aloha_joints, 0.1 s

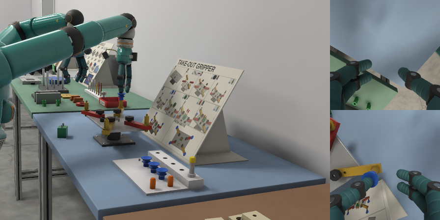R joints 143 2 -89 18 113 -105 -20, 549 129 997, -4 -7 -100, 39 92 -8, 38, tips 0 -28 146, 12 27 147, -12 27 147. L joints 134 104 -81 121 -64 101 -94, 391 335 1005, 0 0 -100, -78 -63 0, 41, tips 0 30 145, 12 -29 146, -12 -29 146. Torso joints 367. Base. Camera 250 -1367 1217, 29 94 -19, 96 -29 5
[2.336, 1.823, -1.418, 2.105, -1.124, 1.758, -1.639, 0.33, 0.000, 0.030, 0.145, 0.012, -0.029, 0.146, -0.012, -0.029, 0.146, 2.490, 0.027, -1.545, 0.315, 1.979, -1.832, -0.342, 0.30, 0.000, -0.028, 0.146, 0.012, 0.027, 0.147, -0.012, 0.027, 0.147, 0.367, 0.000, 0.000, 0.000]

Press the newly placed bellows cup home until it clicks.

[2.334, 1.822, -1.419, 2.102, -1.125, 1.756, -1.642, 0.33, 0.000, 0.029, 0.146, 0.012, -0.029, 0.146, -0.012, -0.028, 0.147, 2.476, 0.053, -1.543, 0.380, 1.976, -1.807, -0.309, 0.30, 0.000, -0.028, 0.146, 0.012, 0.026, 0.147, -0.012, 0.027, 0.147, 0.367, 0.000, 0.000, 0.000]
